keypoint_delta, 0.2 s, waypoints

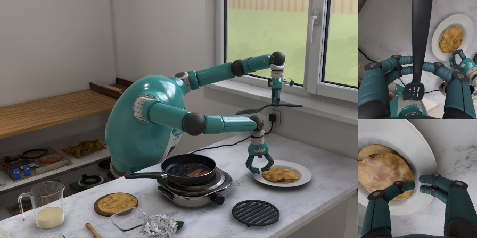R 339 846 1708, 12 99 0, -99 12 1, 7, tips 0 -13 130, 12 11 131, -12 11 131. L 458 624 1969, -1 99 -15, -12 -15 -98, 13, tips 0 16 129, 12 -14 130, -12 -13 130. Base. Camera 1662, -1 32 95, 100 3 0

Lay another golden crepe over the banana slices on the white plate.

R497477500504502500479502500t500491500i500508500m500508500 L500500500501501513498497488t500485491i500512494m500512494 B500500500
